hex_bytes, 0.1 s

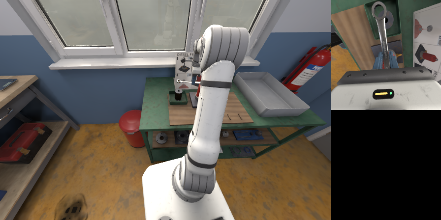R 192 450 648, 0 100 0, 10 0 100, 18. Camera 640, 0 76 65, 100 0 0

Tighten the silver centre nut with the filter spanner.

7F98267FF7FE803864FF8
